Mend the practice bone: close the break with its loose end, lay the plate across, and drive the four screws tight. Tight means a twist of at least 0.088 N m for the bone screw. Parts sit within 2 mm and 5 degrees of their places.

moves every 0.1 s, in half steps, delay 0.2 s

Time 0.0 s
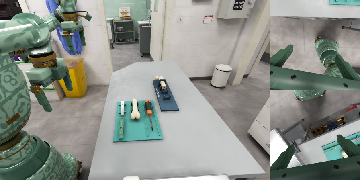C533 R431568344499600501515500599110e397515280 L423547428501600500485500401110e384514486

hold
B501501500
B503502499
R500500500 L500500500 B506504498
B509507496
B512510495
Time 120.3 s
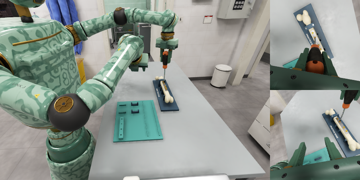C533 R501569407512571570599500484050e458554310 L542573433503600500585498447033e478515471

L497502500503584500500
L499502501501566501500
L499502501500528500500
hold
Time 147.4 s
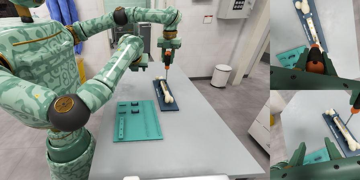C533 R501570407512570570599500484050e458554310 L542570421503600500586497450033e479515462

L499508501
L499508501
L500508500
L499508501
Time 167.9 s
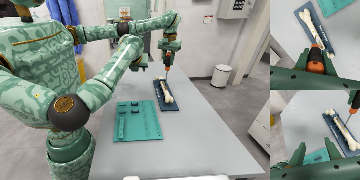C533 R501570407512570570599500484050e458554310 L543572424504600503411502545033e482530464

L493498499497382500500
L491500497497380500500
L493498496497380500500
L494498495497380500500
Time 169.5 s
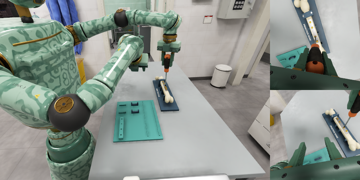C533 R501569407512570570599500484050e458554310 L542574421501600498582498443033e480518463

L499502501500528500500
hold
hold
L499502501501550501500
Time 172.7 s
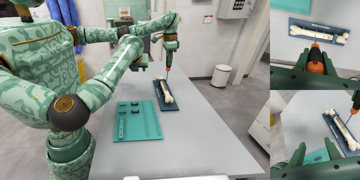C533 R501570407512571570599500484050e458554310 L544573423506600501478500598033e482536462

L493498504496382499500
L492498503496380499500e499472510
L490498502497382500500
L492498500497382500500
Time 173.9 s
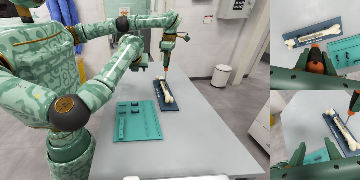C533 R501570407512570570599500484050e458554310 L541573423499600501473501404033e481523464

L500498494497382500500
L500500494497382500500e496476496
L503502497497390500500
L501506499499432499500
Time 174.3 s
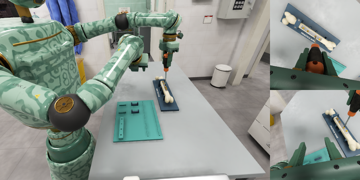C533 R501570407512570570599500484050e458554310 L541573422500600499558499418033e480519463

L500510500499484499500
L497506503501546499500
L494502503501584501500
L497502503501566501500
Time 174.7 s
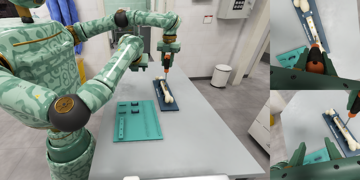C533 R501569407512570570599500484050e458554310 L542574421501600498582498443033e480518464

L499502501
L497502500500506500500
hold
hold
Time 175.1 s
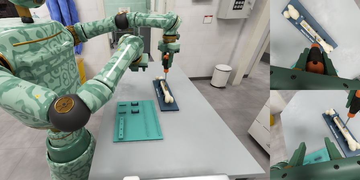C533 R501570407512570570599500484050e458554310 L541574422500600499556499417033e480520464

L499502501501550501500
L497502506501600501500
L497502506501620501500e503520503
L499502507503624500500
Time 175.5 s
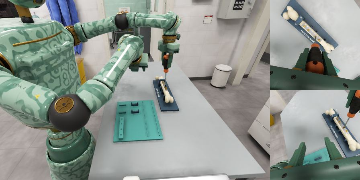C533 R501570407512570570599500484050e458554310 L541575422500600500535500406033e481522464

L500502506503622500500
L502502507501622501500
L504502507501624501500
L506500505503622500500e501518499
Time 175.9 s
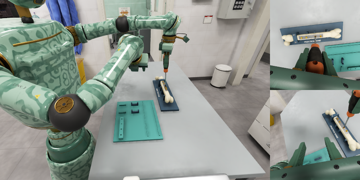C533 R501569407512570570599500484050e458554310 L541575423500600502449502414033e481526465

L506500503503622500500e501516499
L506500503503622500500
L507500501503622500500
L506500500503622500500
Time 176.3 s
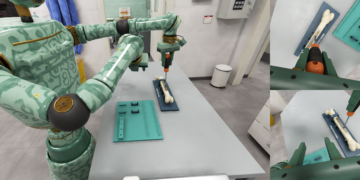C533 R501570407512571570599500484050e458554310 L542575424502600503401502486033e482530464

L506500497504620498500
L506500497504622498500
L506500497503620500500
L504500496503620500500
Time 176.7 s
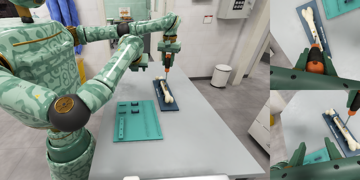C533 R501569407512571570599500484050e458554310 L543575424504600503428501569033e482535463

L501500496503620497500
L500500494503616497500e500514500
L500498497503588497500
L501498499501558499500
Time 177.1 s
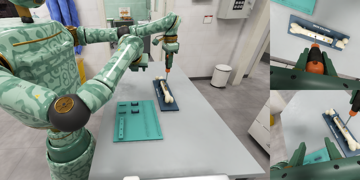C533 R501569407512570570599500484050e458554310 L544575422505600500508500600033e482539462

L501498499501544499500
L500498497503540497500
L499498499503538497500
L500498500503536497500
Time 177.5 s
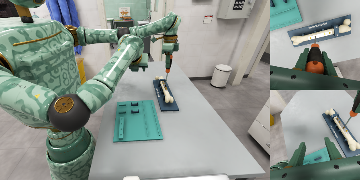C533 R501570407512571570599500484050e458554310 L544575422504600498550499586033e482540461

L501490501501518499500
L501484501500490497500
L502486504500444497500
L500494506499402499500
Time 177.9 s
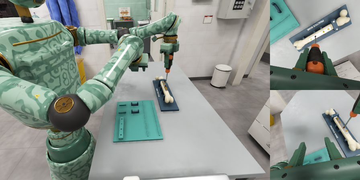C533 R501570407512570570599500484050e458554310 L544574422504600498565499576033e482540461

L499498507497384500500
L497498506496382499500
L496498504496380499500
L496498504497380500500
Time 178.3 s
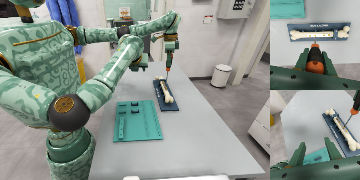C533 R501570407512570570599500484050e458554310 L544573423505600500501499600033e482536463

L495498506497380500500
L493498504497380500500
L492498503497382500500
L492498500497382500500
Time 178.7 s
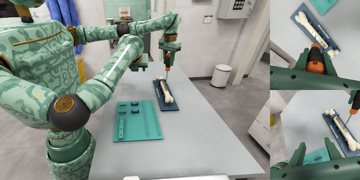C533 R501570407512570570599500484050e458554310 L543573424505600503423502563033e482532464

L492498500497380500500
L492500500497382500500
L491498497497382500500
L493498496497380500500
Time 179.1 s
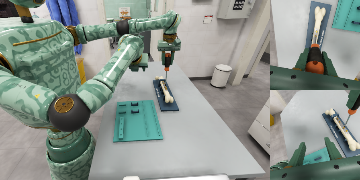C533 R501570407512570570599500484050e458554310 L542573424502600503402502481033e482528464

L494498495499380499500
L496498493499382499500e496476499
L496498493497380500500e494472497
L497498494497380500500
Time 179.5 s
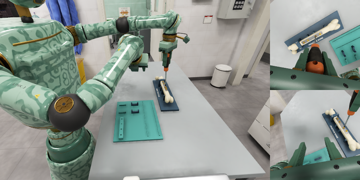C533 R501570407512571570599500484050e458554310 L541573423500600502453502412033e481524464

L498498493497380500500
L501500493497380500500
L503500494499380499500
L503502497499390499500
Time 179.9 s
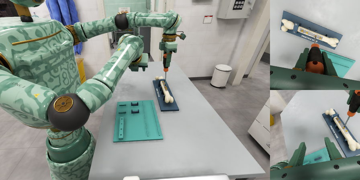C533 R501570407512571570599500484050e458554310 L541573422499600499539500408033e480519463

L501506499499432499500
L499508499499486499500
L496508502500546500500
L494502503501584501500
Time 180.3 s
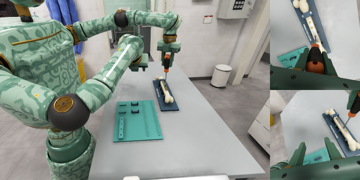C533 R501569407512570570599500484050e458554310 L542574421501600498585498448033e480518463

L497502503501566501500
L499502501
L499502501500506500500
hold
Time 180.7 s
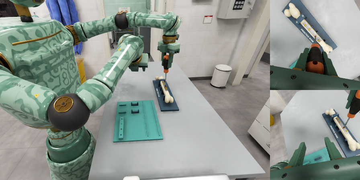C533 R501570407512571570599500484050e458554310 L541575422500600499557499418033e480520463

L499502501500510500500
L497502503500550500500e503506503
L496502504501596501500
L497502506503618500500
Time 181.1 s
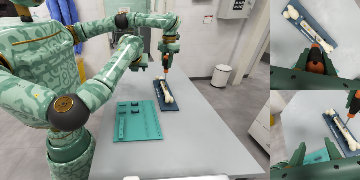C533 R501570407512570570599500484050e458554310 L541575422500600499551499414033e480520464

L499502507503622500500
L502502507501622501500e501518501
L503502506501622501500
L503502506503624500500
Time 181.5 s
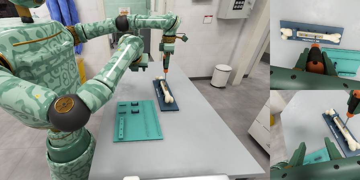C533 R501569407512570570599500484050e458554310 L541575423500600501470501405033e481524465

L504502504503624500500
L499498499500490500500
hold
hold
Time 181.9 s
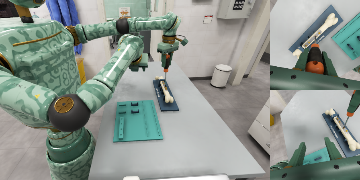C533 R501570407512571570599500484050e458554310 L541575424501600503411502454033e482527464

L499498501
hold
hold
L499500501500504500500
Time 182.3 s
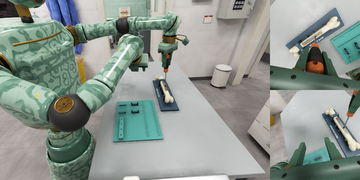C533 R501570407512571570599500484050e458554310 L541575424500600503427502432033e481526465

L499504501500508500500
L500504503501530499500
L503504503501556499500
L503504503501548501500
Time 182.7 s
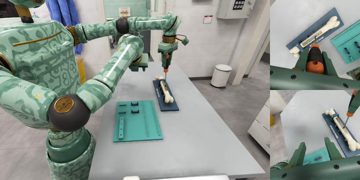C533 R501569407512570570599500484050e458554310 L541575424501600503423502436033e481527465

hold
L500504500501506499500
hold
hold
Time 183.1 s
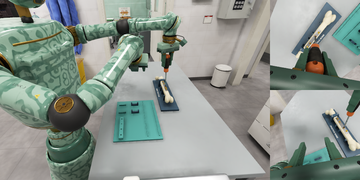C533 R501570407512570570599500484050e458554310 L541575424501600503410502457033e482528465

L501496501500496500500
L499488501500484500500
L496480499499446499500
L494478495499408499500
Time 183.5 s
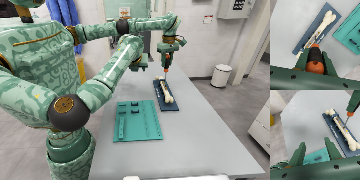C533 R501570407512571570599500484050e458554310 L542575424501600503411502455033e482528465

L494486489497388500500
L497496480497386500500
L498500473497386500500
L499498469496386499500e498472479
